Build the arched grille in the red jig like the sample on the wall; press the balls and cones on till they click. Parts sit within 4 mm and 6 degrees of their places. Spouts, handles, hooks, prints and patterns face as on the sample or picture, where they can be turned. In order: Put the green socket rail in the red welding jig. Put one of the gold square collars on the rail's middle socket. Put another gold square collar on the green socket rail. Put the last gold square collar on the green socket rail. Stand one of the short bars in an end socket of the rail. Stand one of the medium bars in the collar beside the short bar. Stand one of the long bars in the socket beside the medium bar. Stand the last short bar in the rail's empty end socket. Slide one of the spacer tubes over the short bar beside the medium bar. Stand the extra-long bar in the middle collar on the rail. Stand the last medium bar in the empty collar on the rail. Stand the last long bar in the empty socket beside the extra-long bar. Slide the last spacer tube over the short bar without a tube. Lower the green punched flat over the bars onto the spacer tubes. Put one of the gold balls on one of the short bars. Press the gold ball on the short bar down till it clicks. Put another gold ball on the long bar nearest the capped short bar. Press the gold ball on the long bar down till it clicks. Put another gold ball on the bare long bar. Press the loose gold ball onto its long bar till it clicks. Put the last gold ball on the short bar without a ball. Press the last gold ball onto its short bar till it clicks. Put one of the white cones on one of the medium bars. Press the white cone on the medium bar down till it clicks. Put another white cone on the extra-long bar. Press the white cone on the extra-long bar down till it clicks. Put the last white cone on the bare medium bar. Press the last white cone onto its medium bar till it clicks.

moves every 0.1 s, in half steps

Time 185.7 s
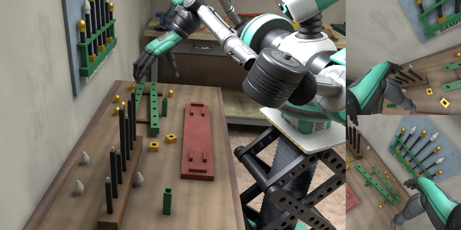C529 R507569570500600500404500471096t515488623i521606624m504606625r487607622l472604602e581582601 L489585462500600501596500529096t515512623i521394624m504394625r487393622l472396602e550556394

hold
B497501495
B491502482
B482504465
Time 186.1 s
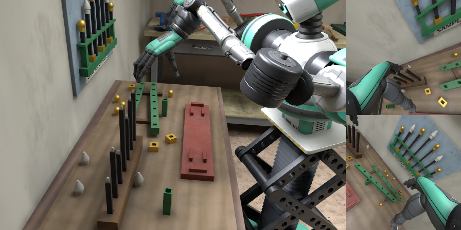C529 R511570573500600500403500474096t515488623i521606624m504606625r487607622l472604602e585582602 L489586465501600501597499526096t515512623i521394624m504394625r487393622l472396602e549556395

B474506449
B468508437
B465509430
B465510429
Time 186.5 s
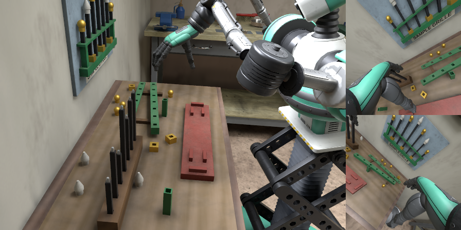C529 R544570590500600499400500492096t515488623i521606624m504606625r487607622l472604602e618582605 L504585488500600500600500508096t515512623i521394624m504394625r487393622l472396602e549556407

B467509434
B472508444
B479505458
B488503475
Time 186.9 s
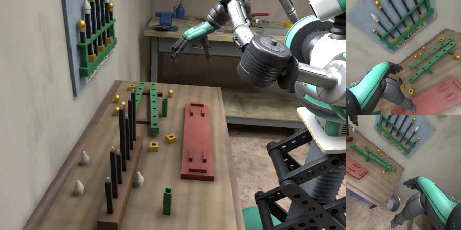C529 R572569598499600500400499507096t515488623i521606624m504606625r487607622l472604602e650582602 L518585504500600500600500493096t515512623i521394624m504394625r487393622l472396602e550556418

hold
R491502500
hold
hold
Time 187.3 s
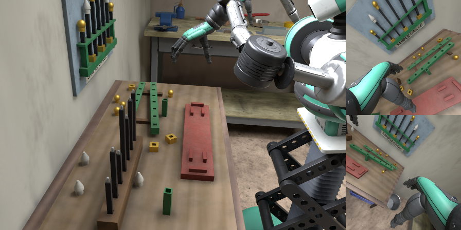C529 R572570599500600500400500507096t515488623i521606624m504606625r487607622l472604602e653582602 L516586504501600500600499493096t515512623i521394624m504394625r487393622l472396602e550556419

hold
L504498500
R498508499e484520501 L500510500e493530506
R496526500e467548505 L496528500e484568510
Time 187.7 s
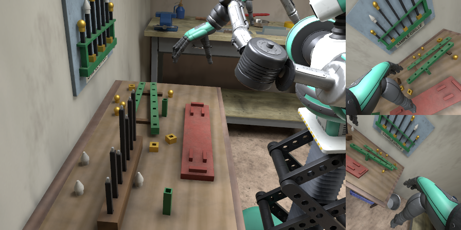C529 R573571599500600500400500507096t515488623i521606624m504606625r487607622l472604602e652583602 L517586504500600500600500493096t515512623i521394624m504394625r487393622l472396602e549558420

R494542499501500498500e454572505 L494546499499500497500e477598516
R495556502e453584502 L494560499e476610518
R496552500e458578500 L497554501501500498500e479602517
R500548500e462572500 L502550501e482592516
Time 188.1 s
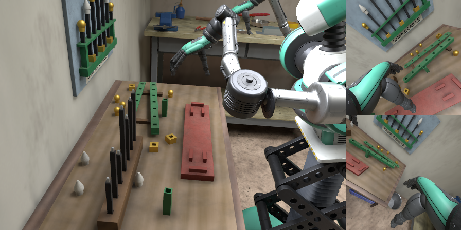C529 R571582599501600500400501507096t515488623i521606624m504606625r487607622l472604602e644599603 L516598504502600500600498493096t515512623i521394624m504394625r487393622l472396602e545579423

R504540500e464564501 L503540499e482580516
R503538499e469560501 L503540499e483578518
R502540501e478552501 L501540498e483574517
R502538501e488544501 L500536500e482554509
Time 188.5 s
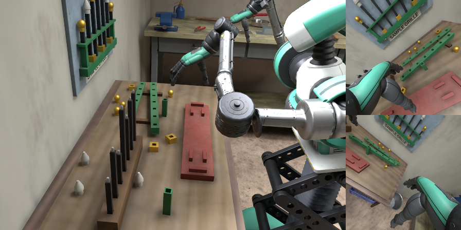C529 R572591599501600500400501507096t515488623i521606624m504606625r487607622l472604602e638612603 L516607504502600500600498493096t515512623i521394624m504394625r487393622l472396602e541595426

R504526500e489534504 L504522502499500502500e480530506
R505508498499500502500 L507506499
R505498498 L504496500
L503490499501500503500
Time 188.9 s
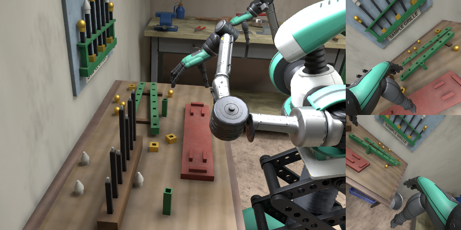C529 R572592599499600500400499507096t515488623i521606624m504606625r487607622l472604602e636616603 L517608505501600500600499493096t515512623i521394624m504394625r487393622l472396602e539599427

L503502499
hold
hold
R497500501
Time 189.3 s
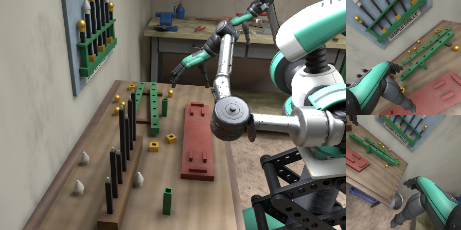C529 R572592599500600499400500507096t515488623i521606624m504606625r487607622l472604602e637617603 L517608504500600500600500493096t515512623i521394624m504394625r487393622l472396602e539599427

R496498500499498502500
R492498498498496504500
R487496499497496507500e491508500
R482494501493494510500e487510500
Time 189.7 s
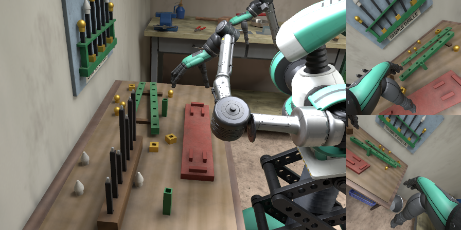C529 R570592599496600498400496505096t515488623i521606624m504606625r487607622l472604602e636617603 L517608504500600500600500493096t515512623i521394624m504394625r487393622l472396602e539599427

R476492500492492512500e482512501
R472490498491490514500e482510501
R467486496492490516500e478512501
R462484496491488520500e473512501
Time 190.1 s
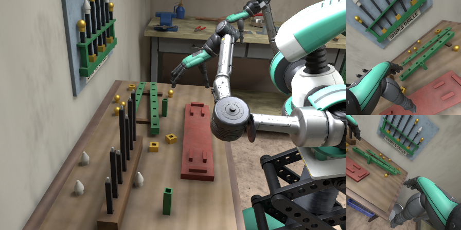C529 R564589598486599491401486498096t515488623i521606624m504606625r487607622l472604602e632619604 L517608504500600500600500493096t515512623i521394624m504394625r487393622l472396602e539599427

R459478494490486522500e471512500
R457474493489484524500e467512500
R453468491488484525500e462506500
R450466490487484527500e461508499
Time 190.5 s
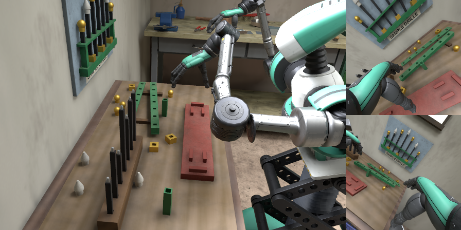C529 R554583596471594481406469489096t515488623i521606624m504606625r487607622l472604602e625621604 L517608504500600500600500493096t515512623i521394624m504394625r487393622l472396602e539599427

R446458488489484528500e459506498
R446456488489486528500e454504499
R444458487488486525500e453502498
R438474487486490516500e449504496
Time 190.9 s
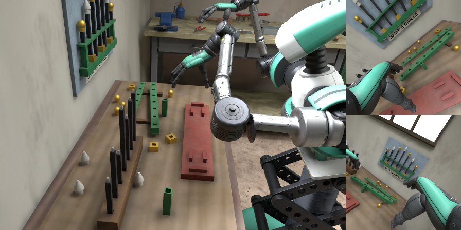C529 R542575594458586470414452482096t515488623i521606624m504606625r487607622l472604602e616621604 L517608504500600500600500493096t515512623i521394624m504394625r487393622l472396602e539599427

R432496486486494502500e446504493
R426520483487498490500e442506488
R424532478489498482500e441502486
R424536469492500479500e439498485
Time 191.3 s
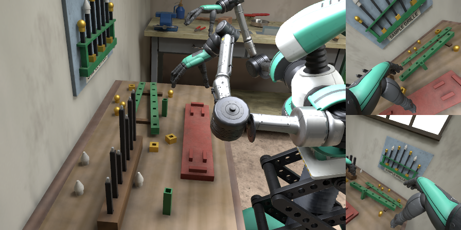C529 R527578589466586462411457484096t515488623i521606624m504606625r487607622l472604602e605621602 L517608504500600500600500493096t515512623i521394624m504394625r487393622l472396602e539599427

R424532460497500479500e439492485
R426528455501500478500e439486485
R430522452503502479500e440480483
R435518450507502479500e445474481
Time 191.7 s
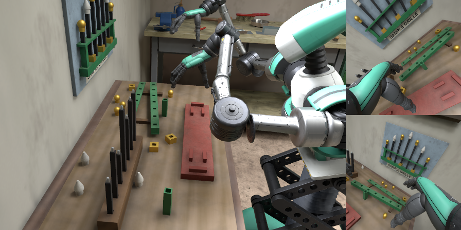C529 R512584580480590462405472484096t515488623i521606624m504606625r487607622l472604602e592618599 L517608504500600500600500493096t515512623i521394624m504394625r487393622l472396602e539599427

R440512448511504481500e448468480
R448508451513504482500e453464483
R453508454516506485500e457466482
R457504460518508486500e462462482
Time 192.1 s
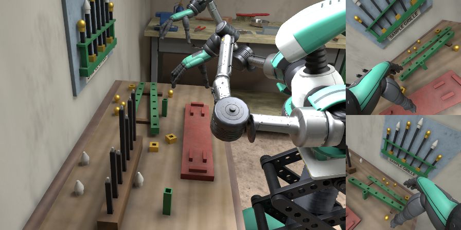C529 R501586571491596472402486484096t515488623i521606624m504606625r487607622l472604602e582610596 L517608504500600500600500493096t515512623i521394624m504394625r487393622l472396602e539599427

R463498465518508489500e467458485
R468496470518508491500e474460486
R474496475519510493500e475462486
R478492481519510493500e480462486
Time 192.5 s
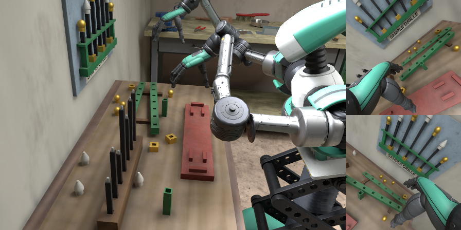C529 R495585565497599486401495490096t515488623i521606624m504606625r487607622l472604602e575602592 L517608504500600500600500493096t515512623i521394624m504394625r487393622l472396602e539599427

R483494485518510495500e484466488
R485490489515510496500e489466490
R488492492512508497500e491474491
R491492496512508499500e493480492
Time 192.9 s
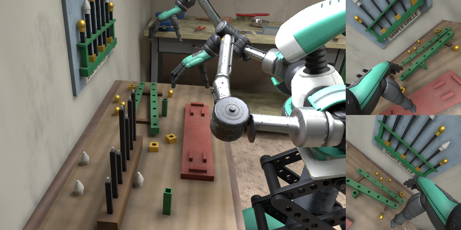C529 R492584564500600496400500496096t515488623i521606624m504606625r487607622l472604602e573595590 L517608504500600500600500493096t515512623i521394624m504394625r487393622l472396602e539599427

R493492497509506500500e493486492
R496494498506504501500e497488496
hold
hold
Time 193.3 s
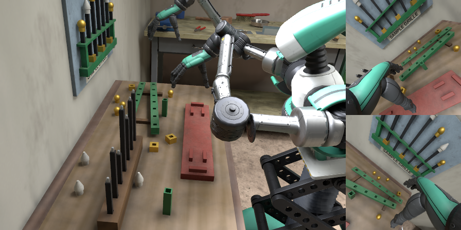C529 R491583564500600500400500498096t515488623i521606624m504606625r487607622l472604602e572593589 L517608504500600500600500493096t515512623i521394624m504394625r487393622l472396602e539599427

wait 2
Rr500497501
Ri501500500m501500500r500476499l501488505
Ri502500500m502500500r501442481l505457504
Rr502440455l507437481
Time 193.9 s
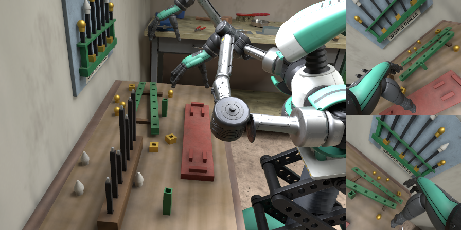C529 R491583564500600500400500498096t515488623i522605624m505606625r487578620l473588608e572593589 L517608504500600500600500493096t515512623i521394624m504394625r487393622l472396602e539599427

Ri502500500r502461450l505449456
Rl503477458
Rr501499488
Rl500502493
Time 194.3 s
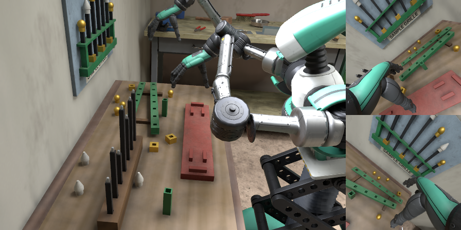C529 R491583564500600500400500498096t515488623i524605624m506606625r490539571l479538565e572593589 L517608504500600500600500493096t515512623i521394624m504394625r487393622l472396602e539599427

R499502497t500503501i500493501m500496500r501501496l500501495 L501498494t500497501i500503501m500504500r500504500l500503502
R497512492t500509501i500488501m500491500 L503496479502502501500t500491501i500509501m500510500r500510500l500507504e500490471
R495530482t500511501i500486501m500488500r500500497 L504492458504506500500t500488501i500511501m500512500r500512500l500509505e502478439
R493552468501498498500t500512500i500488500m500488500 L508484426508510502500t500488500i500512500m500512500r500512500l501509504e510468397
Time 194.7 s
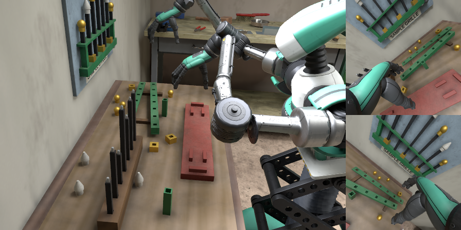C529 R491586562500600500400500498085t515496624i524594626m506598625r490540567l478539560e572595589 L517608501500600502600500491086t515504625i521403626m504403625r488402622l472402606e539597421

R490570456t500511500i500489500m500488500 L510480403510514502500t500489500i500511500m500512500r500512500l501510504e525464366
R488580450500496500500t500512500i500489500m500488500 L512478389512514503500t500488500i500511500m500512500r500512500l500509502e542470352
R488584450t500514500i500489500m501488500 L513478387512516503500t500486500i500512500m500512500r500512500l500511501e554494360
R487584452500496500500t500512500i500495500m501489500 L513478387512516503500t500488500i500511500m500511500r500511500l500511500e564516373
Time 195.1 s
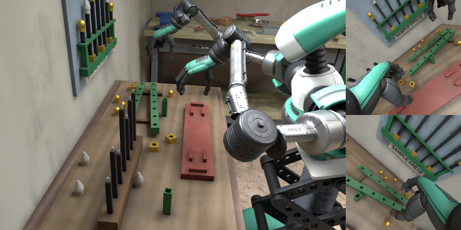C529 R488601553500600500400500496056t515510624i524580626m506583625r490540566l478539560e572602590 L519604480498600510598504481057t515489624i521417626m504417625r488417622l473415609e546592393

R488586450500496500500t500504500i500496500m500495500 L510480388512516503500t500494500i500502500m500502500r500505500l500505500e574526384
R488586450t500503500i500498500m500496500 L510480388510514502500t500502500i500501500m500501500r500501500l500501500
R488584450499498502500t500499500m500499500 L511480386510514502500t500499500i500502500m500502500r500501500l500502500
R487584452499496502500t500509499i499495499m500495499r500500498l501500499 L511480386510514502500t500489498i500508499m500505499l500502500
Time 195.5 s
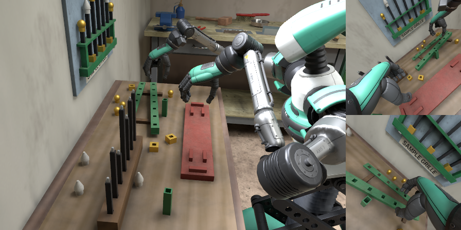C529 R485619543500600500400500494045t515516624i524576626m506576625r490540566l478539560e572610589 L521600457497598518595508471048t515485624i521422626m504422625r488422622l473420609e562598370

R490582456500496500500t500502500i500499500m500499500r500500499l501500500 L511480386512514503500t499500500i500501500m500501500r500501500l500501500
R492572465i500501500 L510480388512516503500t499500500i501500500m500501500r500501500
R494558475500498500500r500500501e502516496 L510480388510516502500i500498500l500501500
R497540488i500501500 L510480388510516502500
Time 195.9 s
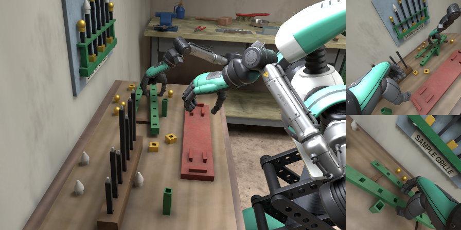C529 R483634535500600500400500492041t515519624i524575625m506575625r490540566l479539559e571615586 L523596435497596526592513462042t514482624i521424625m504424625r488424622l472422609e589598354

R501522498 L512480389510514502500t501500500
R502510501 L513482387512514503500e615466490
L513482387512516503500e589476499
L510480388512516503500l500499500e558486503
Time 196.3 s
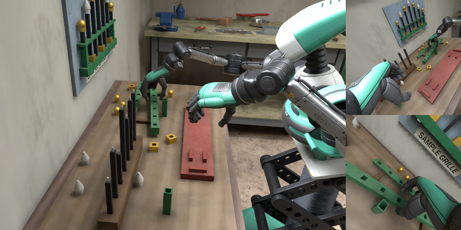C529 R483637535500600500400500492042t515518624i524575625m506575625r490540566l479539560e572616587 L525591412497594535587519455042t515482624i521424625m504425625r488424622l472423609e613591351

L510484392510516502500e534496503
L510484403508514502500
L508486420508512502500
L506492445504508500500
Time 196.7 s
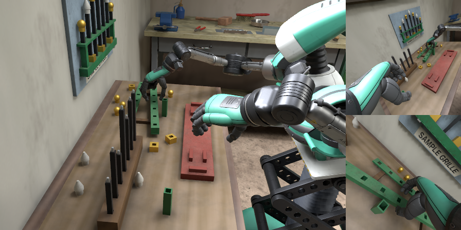C529 R483637535500600500400500492042t515518624i524575625m506575625r490540566l479539560e572616587 L526588392499591542582524448042t515482624i521424625m504425625r488424622l472422609e618591351

L504496469502504501500
L501498487500502500500
hold
hold
